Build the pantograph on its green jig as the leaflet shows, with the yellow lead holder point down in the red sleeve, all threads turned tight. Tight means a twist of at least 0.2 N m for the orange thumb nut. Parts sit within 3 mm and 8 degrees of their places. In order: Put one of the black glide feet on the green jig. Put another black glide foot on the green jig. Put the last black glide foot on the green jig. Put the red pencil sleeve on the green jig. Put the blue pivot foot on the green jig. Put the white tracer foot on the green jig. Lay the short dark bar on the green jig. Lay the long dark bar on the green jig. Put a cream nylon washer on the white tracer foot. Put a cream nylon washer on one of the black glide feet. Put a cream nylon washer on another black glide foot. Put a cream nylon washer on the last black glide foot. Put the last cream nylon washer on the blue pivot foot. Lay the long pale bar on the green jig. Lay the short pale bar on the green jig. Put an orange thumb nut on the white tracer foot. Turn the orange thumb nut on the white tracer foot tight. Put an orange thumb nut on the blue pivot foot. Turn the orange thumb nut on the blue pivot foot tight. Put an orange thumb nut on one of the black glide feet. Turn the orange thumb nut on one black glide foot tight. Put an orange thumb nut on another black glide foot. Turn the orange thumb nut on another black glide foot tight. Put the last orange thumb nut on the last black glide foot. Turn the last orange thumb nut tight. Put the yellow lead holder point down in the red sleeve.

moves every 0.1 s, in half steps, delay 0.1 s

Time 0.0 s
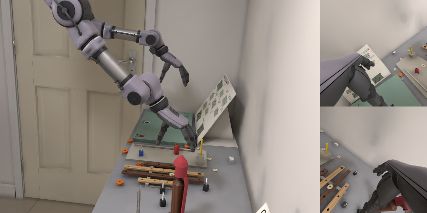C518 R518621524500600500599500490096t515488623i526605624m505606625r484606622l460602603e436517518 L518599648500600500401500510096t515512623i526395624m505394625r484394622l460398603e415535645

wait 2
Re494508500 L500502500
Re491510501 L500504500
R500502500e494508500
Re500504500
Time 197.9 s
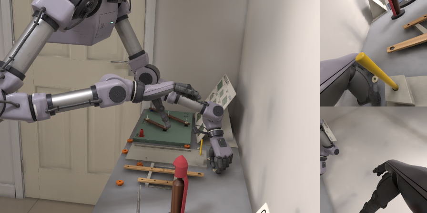C518 R519585505571571500564436542096t515488623i526605624m505606625r484606622l460602603e399571456 L566672576500600500464500593015t515475608i523432610m505456574r489460566l473462560e490583598

hold
hold
L498500499
L496500500
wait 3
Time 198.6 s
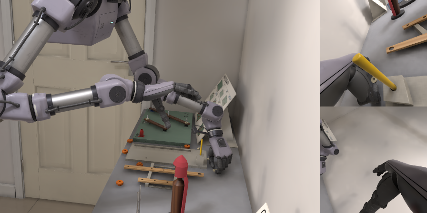C518 R519585505571571500564436542096t515488623i526605624m505606625r484606622l460602603e399571456 L565672576500600500464500593015t515475608i523433610m505456574r489460566l473462560e490583598

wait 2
L500502500
hold
L500502500
L500502500
hold
L500502500
hold
Lt500499500i500501500
Lt500495500i499505500
hold
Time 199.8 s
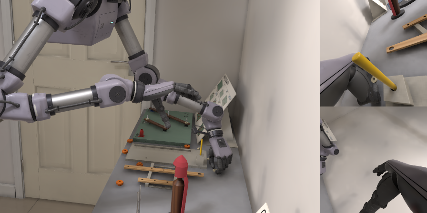C518 R519585505571571500564436542096t515488623i526605624m505606625r484606622l460602603e399571456 L565672576500600500464500593015t515474608i523433609m505456574r489460566l473462560e490583598

Li499505500
Li499505500
Lt500499500
L500504500t500498500i500505500
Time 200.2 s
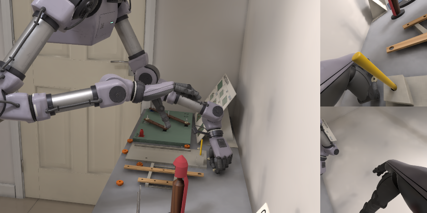C518 R520585505571571500564436542096t515488623i526605624m505606625r484606622l460602603e399571456 L565672576500600500464500593007t515470608i522439609m505456574r489460566l473462560e490583598

Lt500501500i500501500
L497502501t501498499i500502499m500500498r500499498l500500498
L497502501m500500497r500500497
Lt501495499i500504499m500500497r500500497l500500497
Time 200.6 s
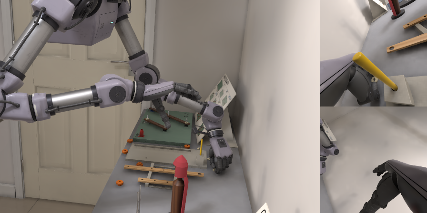C518 R520585505571571500564436542096t515488623i526605624m505606625r484606622l460602603e399571456 L566672576500600500464500593007t515470608i522441609m505456574r489460565l473462559e490583598

Lm500500497r500500497
Lm500500497r500500497l500500498
Li500504498m500500497r500500497l500500498
hold
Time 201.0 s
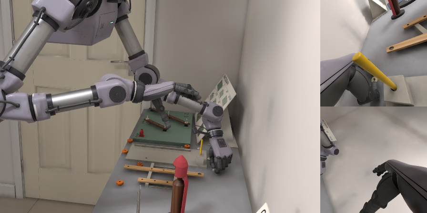C518 R520585505571571500564436542096t515488623i526605624m505606625r484606622l460602603e399571456 L565672576500600500464500593006t516470608i522441610m505456570r489460561l473462556e490583598

L500496500t500496499m500500497r500499498l500500498
L498472504
L497448512500494500500
L495438545500478500500m500500498r500499499l500499499
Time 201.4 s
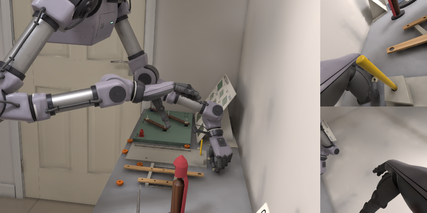C518 R520585505571571500564436542096t515488623i526605624m505606625r484606622l460602603e399571456 L565670576500600500464500593006t515469608i522442609m505456566r488459559l473462554e488584599

L491440581499462502500
L486450604499452502500
L481462609498448499500
L474472611498444499500l500499499
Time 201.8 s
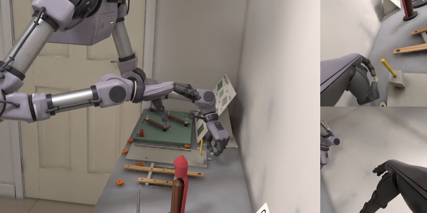C518 R519585505571571501564436542096t515488623i526605624m505606625r484606622l460602603e399571456 L563657591499600500443499582006t515469608i522442609m505456564r488458558l473462553e474589607

L468476610500442500500
L463480612500438500500
L457482610500438500500
L449486609500438500500
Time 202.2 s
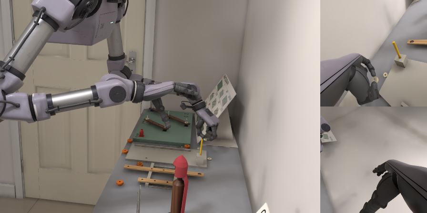C518 R520585505571571501564436542096t515488623i526605624m505606625r484606622l460602603e399571456 L557652613500600499414500552006t515469608i522442609m505456564r488458558l472461552e458590623

L445488603502440501500
L440490599503440499500
L435490597501440498500
L427494594501440498500
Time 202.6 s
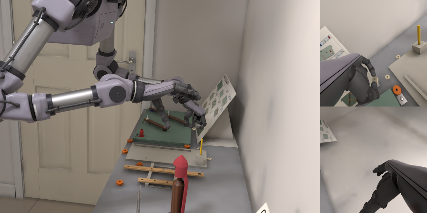C518 R520585505571571501564436542096t515488623i526605624m505606625r484606622l460602603e399571456 L545649635500600499400500510006t515469608i522442609m505456564r488458558l472461552e442586636

L424496590502442501500
L419498583502442501500
L416500580502442501500
L423502568501448498500
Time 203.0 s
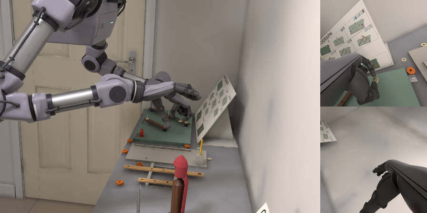C518 R520585505571571501564436542096t515488623i526605624m505606625r484606622l460602603e399571456 L529647654500600499406500467006t515469608i522442609m505456564r488458558l472461552e427577648

L432506556501456498500
L453520537502472501500
L473528519502484501500
L491522505
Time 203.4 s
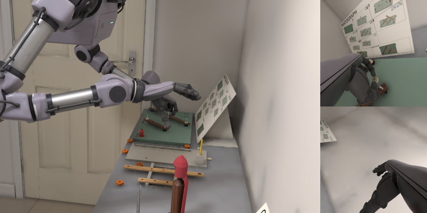C518 R519585505571571501564436542096t515488623i526605624m505606625r484606622l460602603e399571456 L515649666501600499420500440006t515469608i522442609m505456564r488458558l472461552e419570654

hold
hold
hold
hold
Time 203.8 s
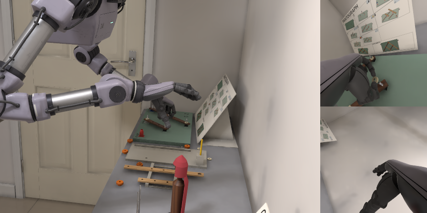C518 R519585505571571500564436542096t515488623i526605624m505606625r484606622l460602603e399571456 L514652667501600500422501437006t515469608i522442609m505456564r488458558l472461552e419571652

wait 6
L501500503
hold
hold
hold
L500514496498500504500
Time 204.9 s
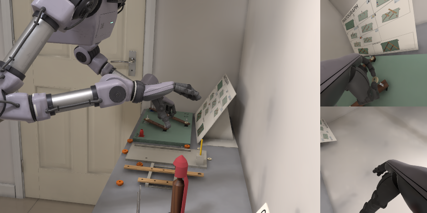C518 R519585505571571500564436542096t515488623i526605624m505606625r484606622l460602603e399571456 L514652667501600500422501437006t515469608i522442609m505456564r488458558l472461552e419571652

L499528493500500506500
L499524493
L499512497
L500504504
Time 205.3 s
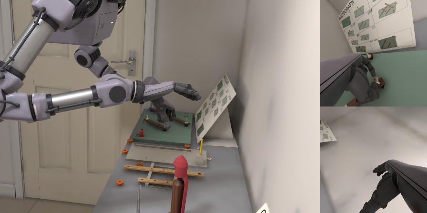C518 R520585505571571500564436542096t515488623i526605624m505606625r484606622l460602603e399571456 L514656666498600500422498437006t515469608i522442609m505456564r488458558l472461552e420574649

L500504504
L502506501
L500508500
L500514500
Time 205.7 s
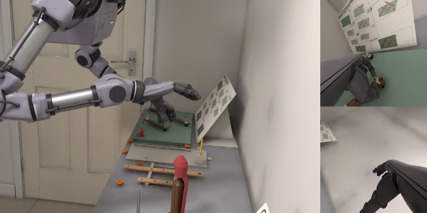C518 R519585505571571500564436542096t515488623i526605624m505606625r484606622l460602603e399571456 L514657667498600500422498437006t515469608i522442609m505456564r488458558l472461552e421574649

L498520499
L499522497
L500518500
L502510501
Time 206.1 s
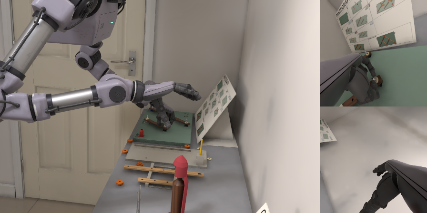C518 R519585505571571500564436542096t515488623i526605624m505606625r484606622l460602603e399571456 L514661666498600500422498437006t515469608i522442609m505456564r488458558l472461552e422576646

hold
Lt502495498
hold
Lt501497499i500503499
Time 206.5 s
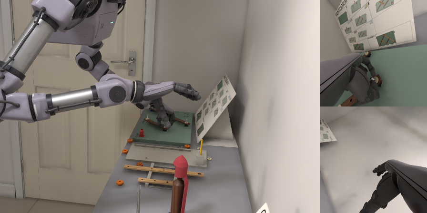C518 R519585505571571500564436542096t515488623i526605624m505606625r484606622l460602603e399571456 L514662666498600500422498437006t515469608i522442609m505456564r488458558l472461552e422577646

Lt500499500i500501500
Lt499500500i500499500
Lt499501500
Lt499502500i500498500
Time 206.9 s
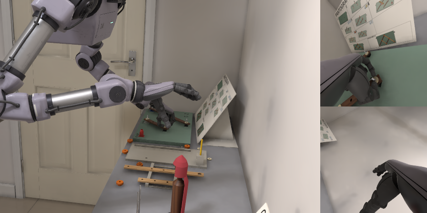C518 R519585505571571500564436542096t515488623i526605624m505606625r484606622l460602603e399571456 L514662666498600500422498437006t515469609i522441610m505456564r488458558l472461552e422577646

Lt500504500i500495500m500501503r500501503l500501502
Lt501506500i501492500m500500506r500501505l500501504
Lt501504500m500500506r500501505l500501505
Lm500500506r500501505l500501505
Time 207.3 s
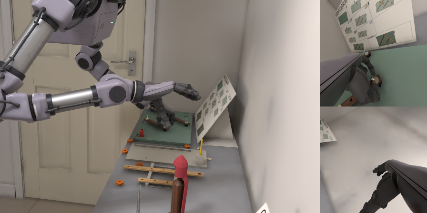C518 R519585505571571500564436542096t515488623i526605624m505606625r484606622l460602603e399571456 L514662666498600500422498437014t515474609i523435610m505457568r489459561l473462555e422577646

Lm500500504
Lm500500503
Lr500500501l500500501
L500494500m500500501
L500470500
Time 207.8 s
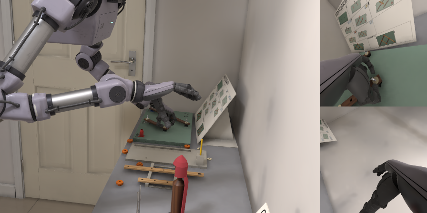C518 R519585505571571500564436542096t515488623i526605624m505606625r484606622l460602603e399571456 L514662666498600500422498437016t516475609i523433610m505456574r489460565l473462559e422577646

L505448493499506502500
L530454463498534504500t500499500
L561470424495564507500
L581486397494582509500
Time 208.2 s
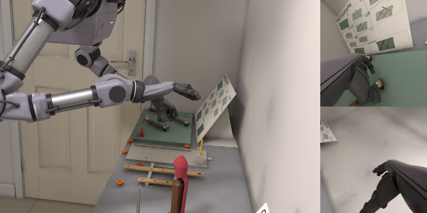C518 R519585505571571501564436542096t515488623i526605624m505606625r484606622l460602603e399571456 L516654664497600500416497445016t516475609i523433610m505457574r489460566l473462559e421574649

L585494392495588511500
L585500392497590512500
L586502388500592511500
L588504385500592511500
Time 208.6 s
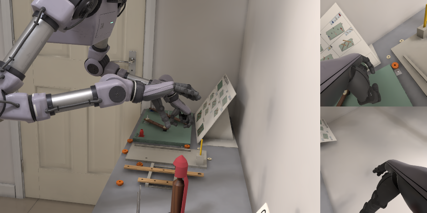C518 R519585505571571500564436542096t515488623i526605624m505606625r484606622l460602603e399571456 L533653642489599502401489504015t516474609i523433610m505457574r489460566l473462559e435583641

L588506385502592512500
L584508389503588510500
L576512399503582508500
L563516413504570506500
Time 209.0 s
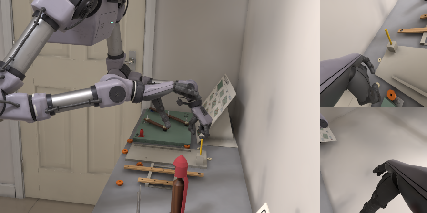C518 R520585505571571500564436542096t515488623i526605624m505606625r484606622l460602603e399571456 L551654619486598512425482564015t516474609i523433610m505457574r489460566l473462559e462590624

L553520429505558504500
L531528455504538502500
L513534479502518501500
L502526494
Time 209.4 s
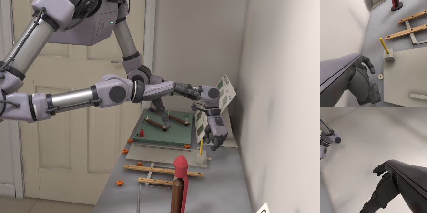C518 R520585505571571500564436542096t515488623i526605624m505606625r484606622l460602603e399571456 L563658604490597520458478588015t516474609i523433610m505457574r489460566l473462559e482587610

hold
hold
hold
hold
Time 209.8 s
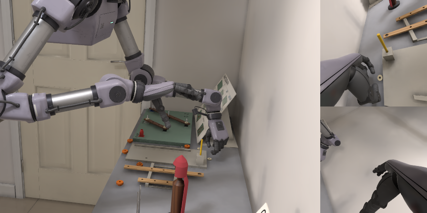C518 R519585505571571500564436542096t515488623i526605624m505606625r484606622l460602603e399571456 L563661603490597521460477589015t516474609i523433610m505457574r489460566l473462559e485586609

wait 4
Lt500497500i500503500
Lt500496500i500505500
hold
Lt500497500i500505500
Li500505500
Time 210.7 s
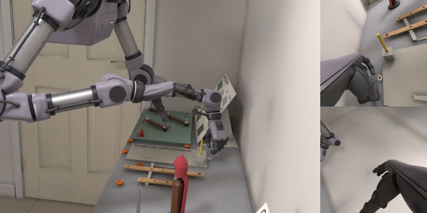C518 R519585505571571500564436542096t515488623i526605624m505606625r484606622l460602603e399571456 L563661604490597521460477589010t516471609i522437610m505457574r489460566l473462559e484586609

Lt500498500i500505500
Lt500497500i500505500
Lt500497500i500505500
Lt500496500i500505500
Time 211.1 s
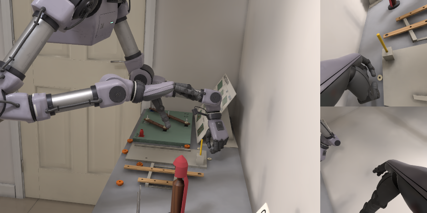C518 R519585505571571500564436542096t515488623i526605624m505606625r484606622l460602603e399571456 L563661604490597521460477589004t516469609i522442610m505457574r489460566l473462559e484586609

Lt500496500i500505500
Lt500496500i500505500
Lt500496500
Lt500495500
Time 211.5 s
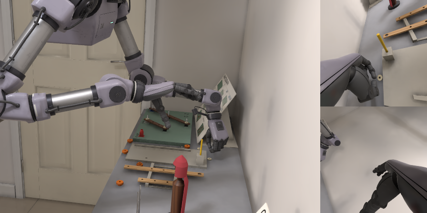C518 R519585505571571500564436542096t515488623i526605624m505606625r484606622l460602603e399571456 L563661604490597521460477589000t516464609i521449610m505457574r489460566l473462559e484586609

Lt500495500
Lt500495499
Lt500498498i500503498m500500499
L500512500t501498498m500500497r500500498l500500498
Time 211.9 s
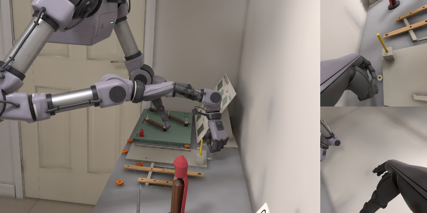C518 R519585505571571500564436542096t515488623i526605624m505606625r484606622l460602603e399571456 L563661604490597521460477589000t515460609i521449610m505457574r489460566l473462559e484586609

L500534500r500500497
L500544500m500500497l500500497
L500540500m500500497r500500497
L504526500499502497500r500499498l500499498
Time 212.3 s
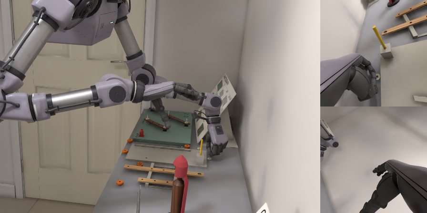C518 R519585505571571500564436542096t515488623i526605624m505606625r484606622l460602603e399571456 L563667604490597521460477589000t516460609i521450610m505456571r489460563l473462557e487585608

L512512498r500499498
L519502497m500500499
L523500496t500497499l500500499
L523500496t500498498i500501499
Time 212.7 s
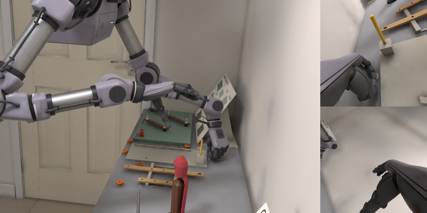C518 R519585505571571500564436542096t515488623i526605624m505606625r484606622l460602603e399571456 L565671603491598520461478589000t516461609i521451609m505456569r488459561l473461555e491583608

L520500498
L514500497
L507500499
L503496499
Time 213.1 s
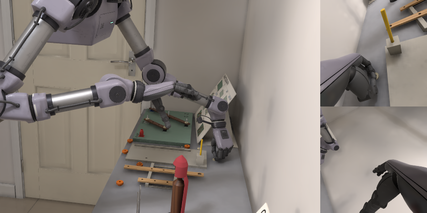C518 R520585505571571500564436542096t515488623i526605624m505606625r484606622l460602603e399571456 L569671603491598520461478589000t515461608i521450609m505456568r488459561l473462555e497580607

L500490500
L500488500
L500492500
hold
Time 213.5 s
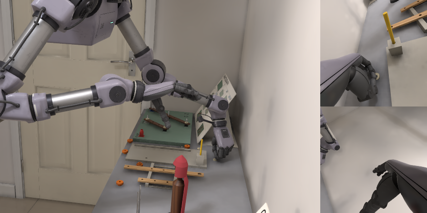C518 R519585505571571500564436542096t515488623i526605624m505606625r484606622l460602603e399571456 L570669603491598520461478589000t515461608i521450609m505456568r488459561l473462555e496580607

hold
hold
L498480499494500498500t500499500i500499500l500500501
L497462497485502494500t500506501i501492501m500500503r500501502l500500502
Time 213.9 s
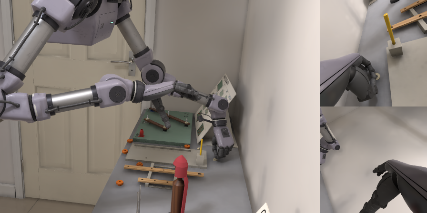C518 R520585505571571500564436542096t515488623i526605624m505606625r484606622l460602603e399571456 L570668602491598520461479589000t515461608i521450609m505456568r488459561l473462555e496580607

L495464496476506490500t500513502i502484501m500500505r500501505l500501504
L494476493470508490500t500514501i501483501m500500506r500501505l500501504
L496498494477506493500t500510500i501489500
L498516499489502495500t500504499
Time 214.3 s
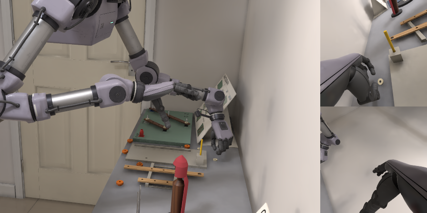C518 R519585505571571501564436542096t515488623i526605624m505606625r484606622l460602603e399571456 L569662601499600503464496593013t515473609i523434610m505457574r489460565l473463559e490583613

L500516500
L500506500498500499500
hold
hold
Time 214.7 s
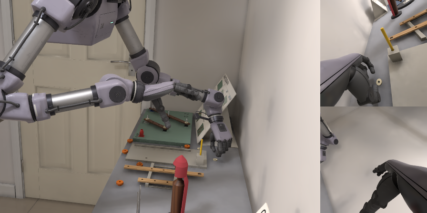C518 R519585505571571500564436542096t515488623i526605624m505606625r484606622l460602603e399571456 L569664600500600500464500593016t515475608i523432610m505457575r489460566l473463559e491583614

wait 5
L501516498
L503532499
L503534499
L502528501
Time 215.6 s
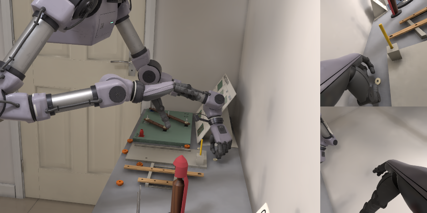C518 R519585505571571500564436542096t515488623i526605624m505606625r484606622l460602603e399571456 L569668600500600500464500593016t515475608i523432610m505457575r489460566l473463559e493581613

L500516500
hold
hold
hold
